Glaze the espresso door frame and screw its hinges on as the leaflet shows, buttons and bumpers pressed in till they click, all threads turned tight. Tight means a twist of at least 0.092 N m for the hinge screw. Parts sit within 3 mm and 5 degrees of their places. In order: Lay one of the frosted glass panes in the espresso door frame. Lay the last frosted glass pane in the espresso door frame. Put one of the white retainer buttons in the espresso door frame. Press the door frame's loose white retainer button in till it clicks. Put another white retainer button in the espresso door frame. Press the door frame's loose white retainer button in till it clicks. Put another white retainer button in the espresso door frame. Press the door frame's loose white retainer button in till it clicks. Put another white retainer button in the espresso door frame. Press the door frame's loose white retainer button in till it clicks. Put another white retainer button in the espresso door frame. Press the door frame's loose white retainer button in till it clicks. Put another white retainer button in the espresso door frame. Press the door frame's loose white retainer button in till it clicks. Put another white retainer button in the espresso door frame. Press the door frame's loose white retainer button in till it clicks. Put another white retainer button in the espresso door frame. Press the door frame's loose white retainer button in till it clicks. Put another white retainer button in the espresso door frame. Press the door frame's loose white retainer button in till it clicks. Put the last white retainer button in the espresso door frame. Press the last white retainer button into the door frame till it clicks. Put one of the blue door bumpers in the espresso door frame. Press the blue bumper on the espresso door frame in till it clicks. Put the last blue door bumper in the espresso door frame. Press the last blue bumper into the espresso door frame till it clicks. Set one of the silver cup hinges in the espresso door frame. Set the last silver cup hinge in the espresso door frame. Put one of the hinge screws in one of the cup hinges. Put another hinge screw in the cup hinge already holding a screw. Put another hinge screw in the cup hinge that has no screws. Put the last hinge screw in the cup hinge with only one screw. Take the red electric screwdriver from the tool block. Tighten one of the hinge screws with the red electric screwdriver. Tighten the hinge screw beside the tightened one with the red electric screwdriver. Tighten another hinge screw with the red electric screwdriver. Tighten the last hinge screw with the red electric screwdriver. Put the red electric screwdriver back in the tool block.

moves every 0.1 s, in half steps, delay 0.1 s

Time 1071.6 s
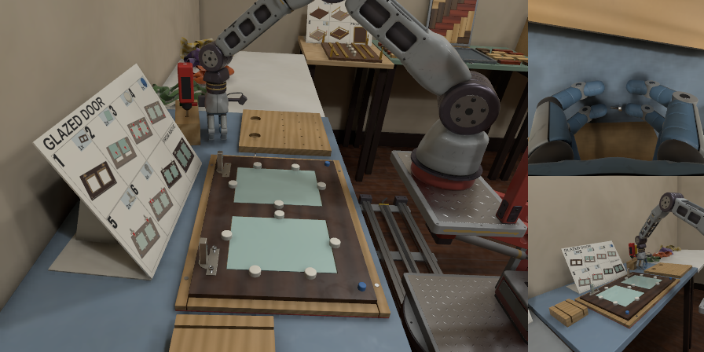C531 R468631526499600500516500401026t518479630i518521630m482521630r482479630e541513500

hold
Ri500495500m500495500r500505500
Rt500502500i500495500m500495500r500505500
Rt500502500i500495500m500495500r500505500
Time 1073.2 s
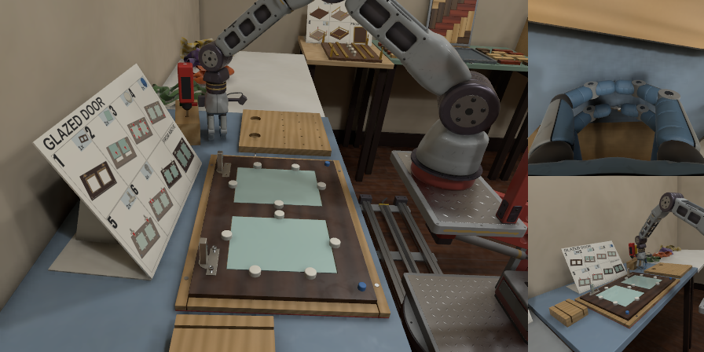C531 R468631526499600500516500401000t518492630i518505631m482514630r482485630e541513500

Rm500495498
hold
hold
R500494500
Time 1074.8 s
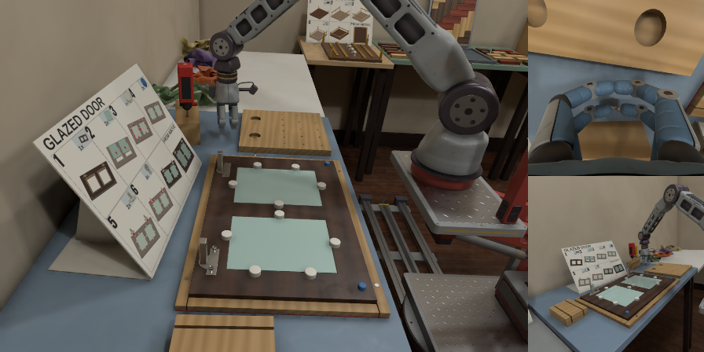C531 R478622527500600500518500402000t518492630i518505630m482513630r482485630e548505499

R605484511501496496500i500498499
R605488511501496496500
R605492511501496496500
R603494510501496496500
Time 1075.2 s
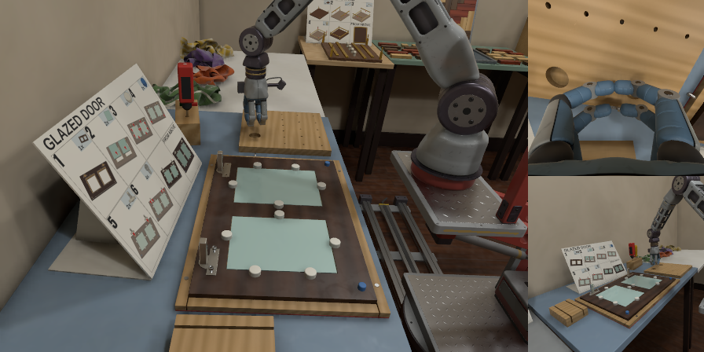C531 R500619529502600501521501402000t518492630i518505630m482513630r482485630e560493500

R605496511501496496500
R603500510501496496500
R596506510501496496500
R585512509501496496500
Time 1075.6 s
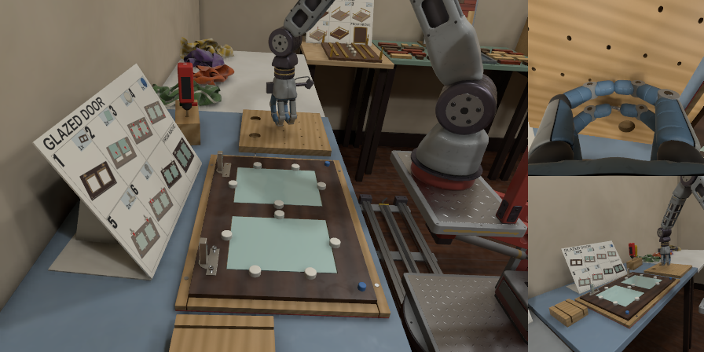C531 R521619531504600502523501403000t518492630i518505630m482513630r482485630e572486500

R555518505
R526520501501498498500
R507516500
hold
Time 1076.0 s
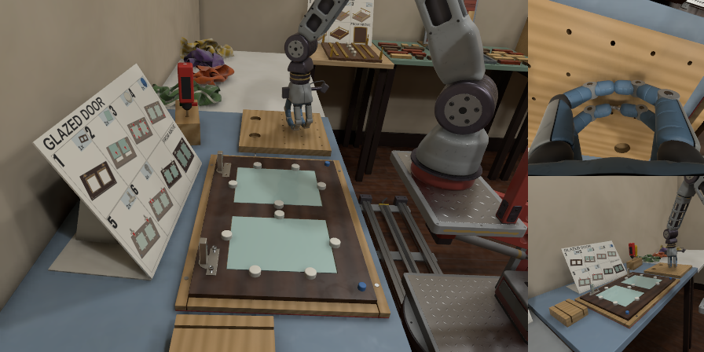C531 R531623531506600502525501403000t518492630i518505630m482513630r482485630e576484501

hold
hold
R498508499t500502499i500497499
R498514499
R500514500
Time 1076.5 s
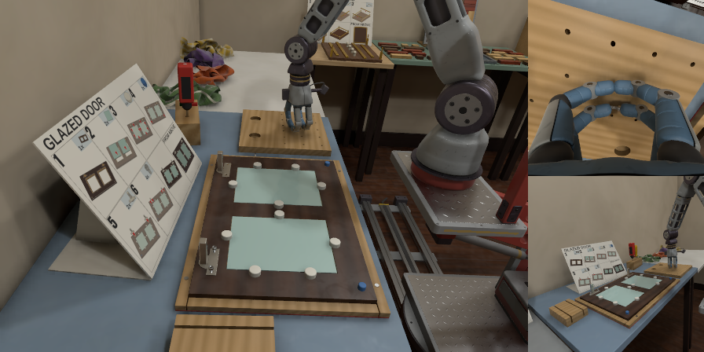C531 R531624531506600502525501403000t518492630i518505630m482513630r482485630e575484501

R500508500
R499506502t500501499
Ri500498498
R500502500t500498500i500502499m500500499r500501499
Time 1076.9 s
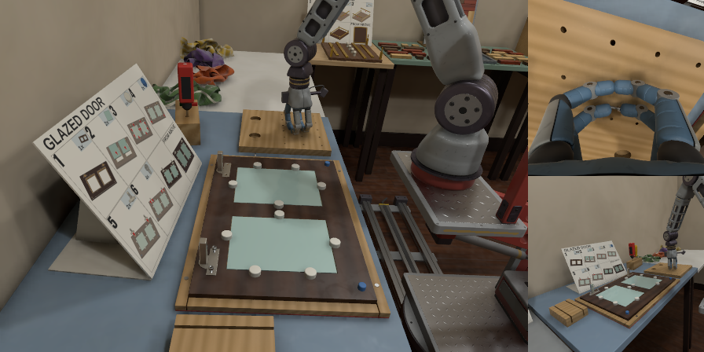C531 R531626532506600502525501403000t518492630i518505630m482513630r482486630e574485502

Rt500492500i500511500m500504500r500497500
Rt500488502i500516501m500507501r500494501
Rt500490501m500507501r500494501
Rt500495500
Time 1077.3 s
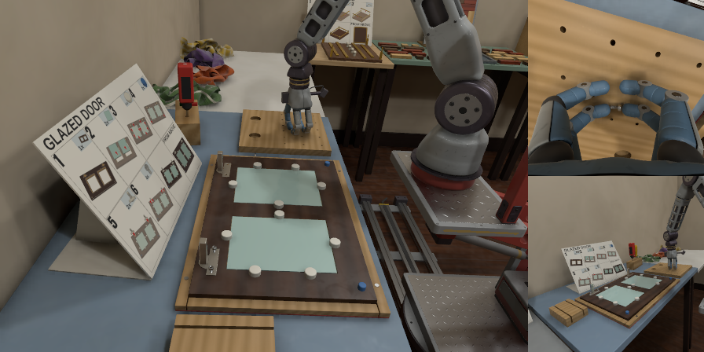C531 R531626532506600502525501403017t518483631i518515630m482517630r482483630e573486502

Rr500497500
hold
Rm500502501r500498501
Rr500499500
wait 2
R500488500500502500500t500503500i500496499m500497500r500503500
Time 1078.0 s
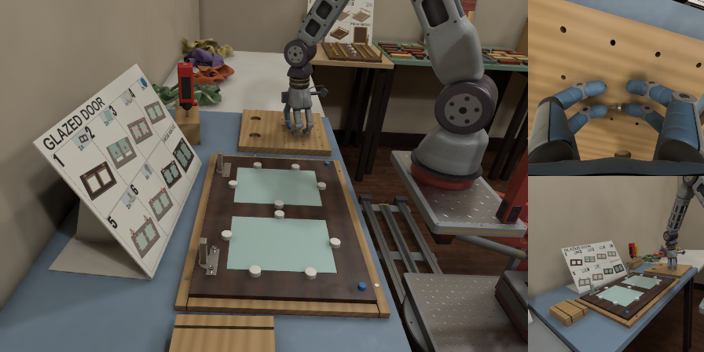C531 R531626532506600502525501403025t518480630i518521631m482520630r482479630e574485502

R500478500500508500500t500502499i500497498m500498499r500502499
R498478499500520500500t500503498i500494497m500494497r500505498
R498488499500532500500t500503499i500495498m500495498r500505498
R498492496500538500500t500501501i500500501m500499501r500502501
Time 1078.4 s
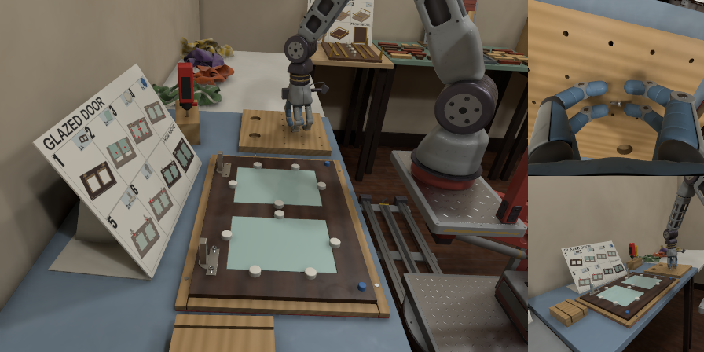C531 R531622531506600502519501402020t518482630i518517629m482518630r482481630e575484501

R499494494500538500500t500500501i500500501m500499501r500501501
R499494494500538500500t500499501i500502502m500502502r500499502
R499494494498538499500
R496496495498538499500
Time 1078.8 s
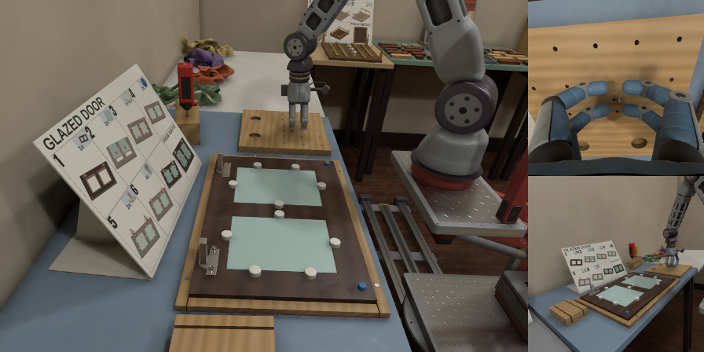C531 R531621530506600500492501400017t518483630i518516630m482516630r482484630e576483500

R496496495500538500500
R497496493500540500500
R499496494500540500500
R499496494500538500500
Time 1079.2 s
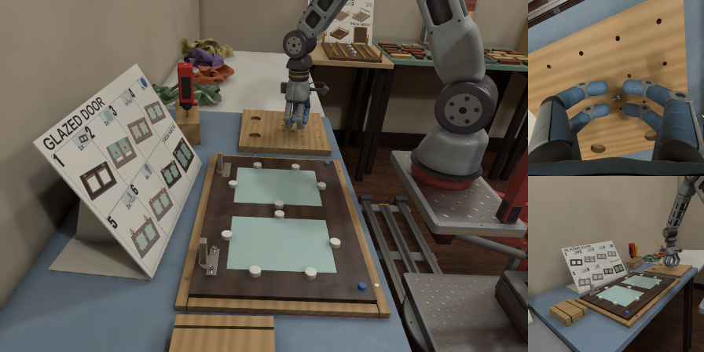C531 R530620529506600498465500406018t518483630i518517630m482517631r482483631e577483500

R499496494500538500500
R497496493500538500500
R496496495500538500500
R497496493500538500500
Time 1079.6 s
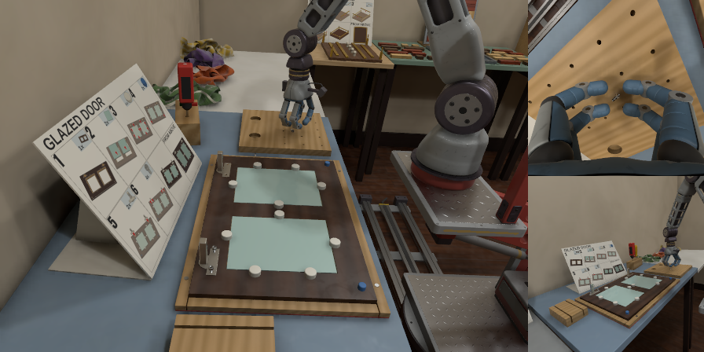C531 R530619528505600496440500420018t518483630i518517630m482517631r482483631e577483500

R497496493500538500500
R497496493500538500500
R497496493500538500500
R497498493500538500500
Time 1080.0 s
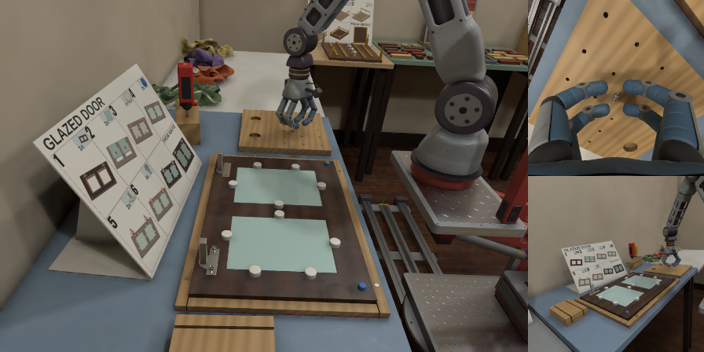C531 R529618527504600495421500439018t518483630i518517630m482517631r482483631e578482499

R499498494500538500500
R499498494500538500500
R499498494500534500500
R498500496500526500500
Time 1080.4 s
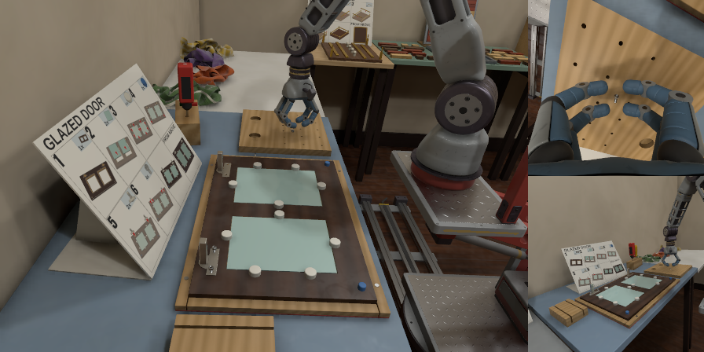C531 R529618525502600494407500463018t518483630i518517630m482517631r482483631e578482499

R498504499500516500500
R498504499
hold
hold
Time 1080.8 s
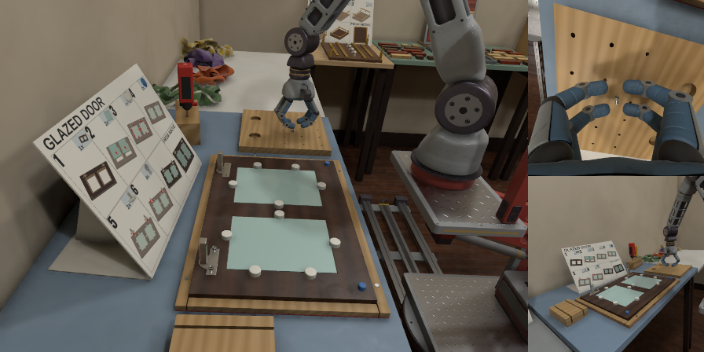C531 R529618525501600494403500475018t518483630i518517630m482517631r482483631e578482499

hold
R498504499500504500500
R498512496499508502500
R498524496
R498532499
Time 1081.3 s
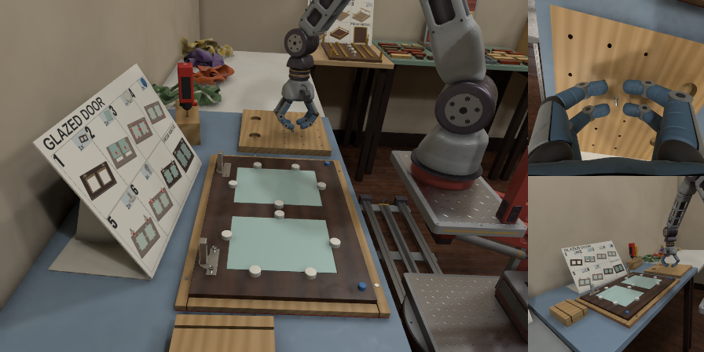C531 R528619524501600494403499478018t518483630i518517630m482517631r482483631e578482499

R500530500
R501522498
hold
R500504500
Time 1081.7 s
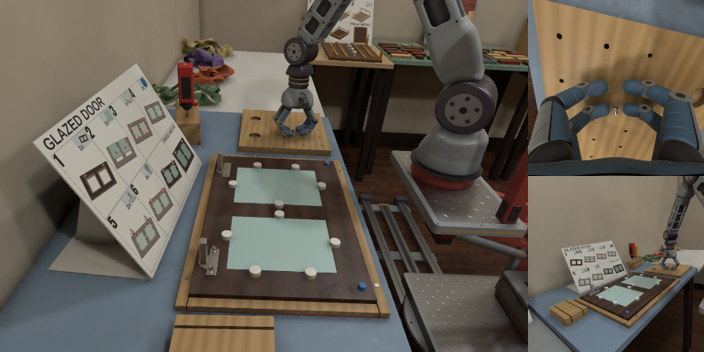C531 R528625524500600493402499478018t518483630i518517630m482517631r482483631e574485501

hold
hold
Rt500502500i500498500m500498500r500502500
Rt500506500i500495500m500495500r500505500
Rm500495500r500505500
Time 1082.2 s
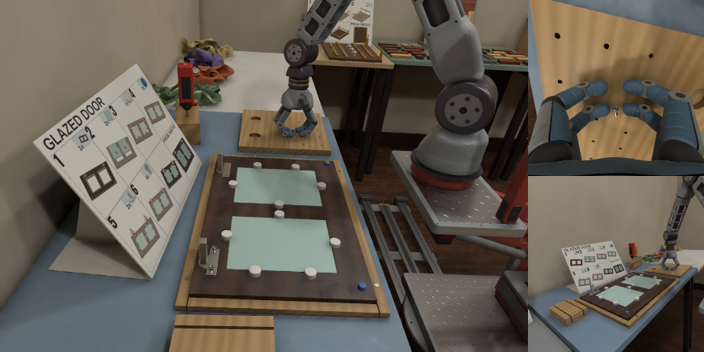C531 R528625524500600493402499478016t518484630i518516631m482516631r482484631e574485501

Ri500495500m500495500r500505500
Rt500503500i500495500m500495500r500505500
Rt500503500i500495500m500495500r500505500
Rt500503500i500495500m500499500r500501500
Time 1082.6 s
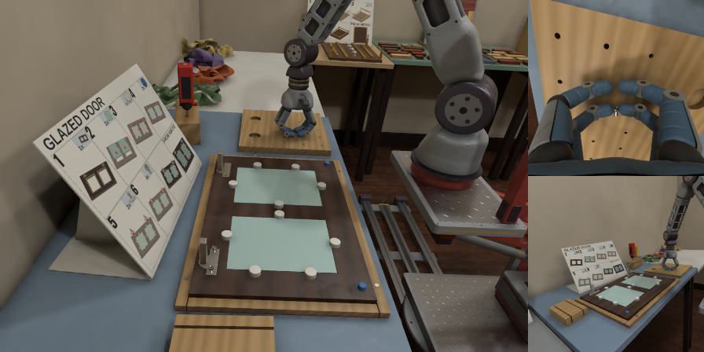C531 R528625524500600493402499478005t518489631i518510631m482511631r482489631e574485501

Rt500504500i500495500r500500499
Rt500504500
Rt500504500m500500499
Rt500500499i500497498m500496498r500504498
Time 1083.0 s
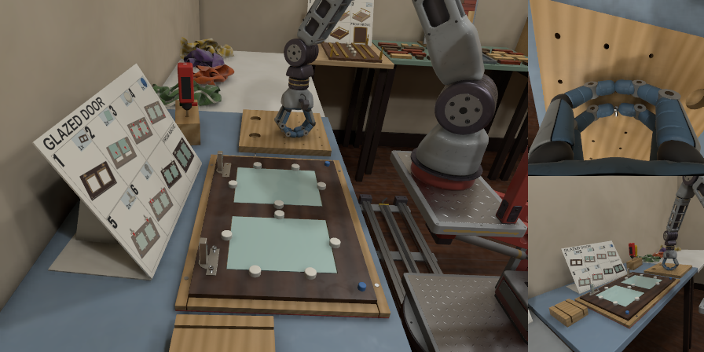C531 R528625524500600493402499478000t518493631i518506631m482511631r482489631e574485501

Rt500500498m500495498r500505498
Rt500501498i500495497m500494498r500506498
Ri500496498
hold
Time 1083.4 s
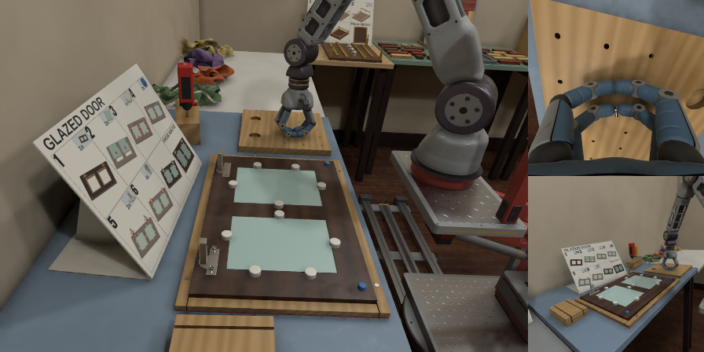C531 R528625524500600493402499478000t518492630i518505630m482510631r482490630e574485501

Rm500496498
R500498500r500504498
R500492500
R500486500
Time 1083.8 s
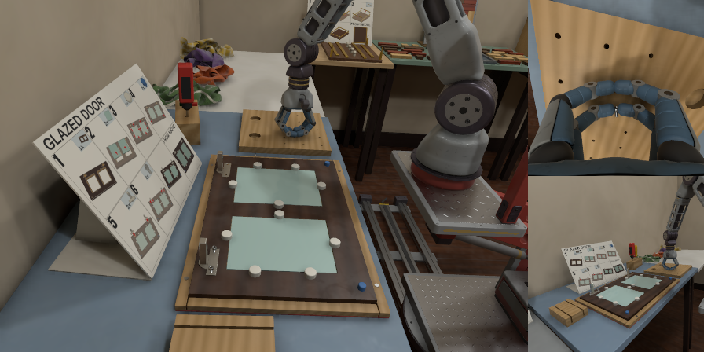C531 R528625524500600493402499478000t518492630i518505630m482509631r482490631e574485501

R500480500
R495462497492500497500
R489440487482502494500
R477426474470504493500
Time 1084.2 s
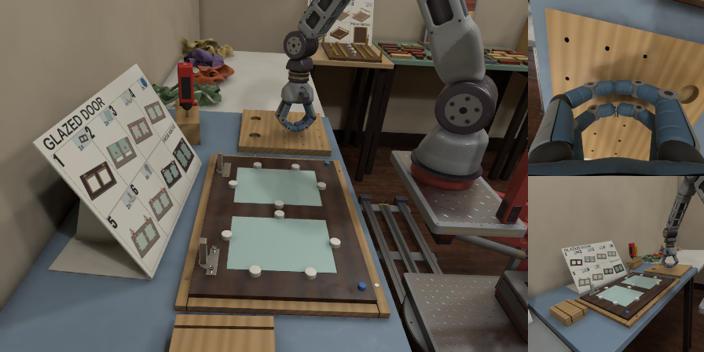C531 R528619523501599490402499478000t518492630i518505630m482509631r482490631e577483500

R466422458464504492500
R458430445460502491500i500497498
R454438437459502493500t500501499
R452448433459504493500
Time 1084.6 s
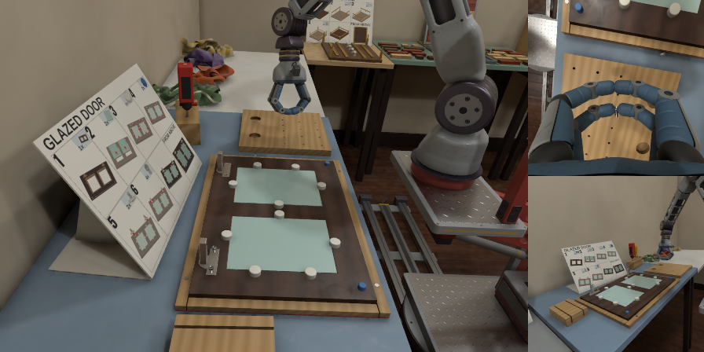C531 R521604514506594466402499481000t518492630i518505630m482509631r482490631e578482499

R450452432459504493500i500498498
R447460430457504491500
R446466427457504491500i500498499
R446472424459504493500
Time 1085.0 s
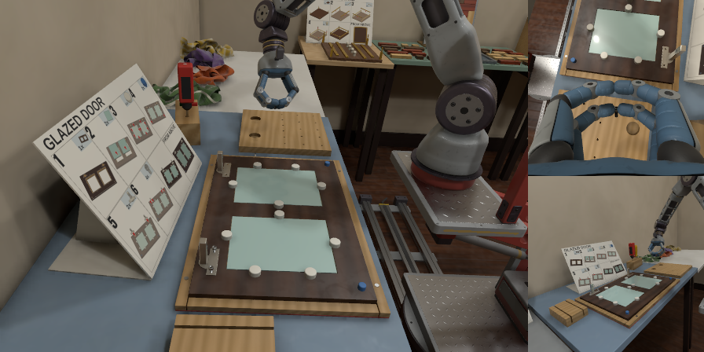C531 R510594499509580441401499483000t518492630i518505630m482509631r482490631e572486500

R447476426457504494500
R446482424457504494500
R446486424457504494500
R444490423457504494500
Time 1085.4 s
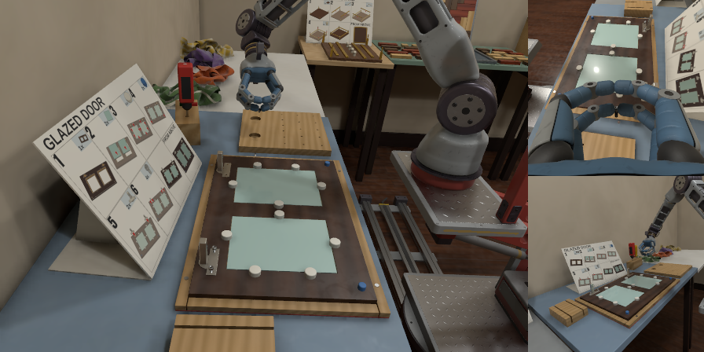C531 R499588483511560420401499486000t518492630i518505630m482509631r482490631e562493501

R444498423457504494500
R445508422457504494500
R447520423457504494500
R454544433460504494500
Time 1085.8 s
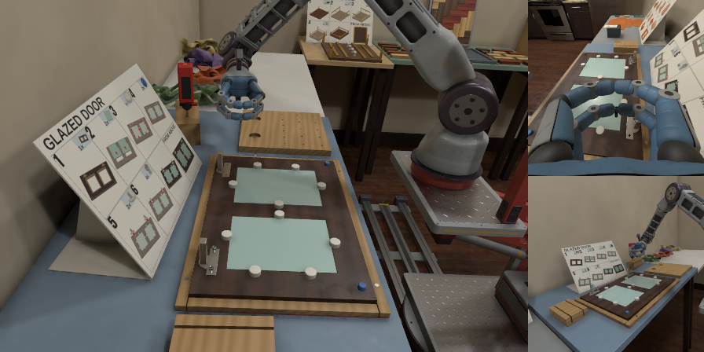C531 R488587467511534406401499488000t518492630i518505630m482509631r482490631e550503500

R462570446462504495500
R476592468472504497500
R490600486
R500582497
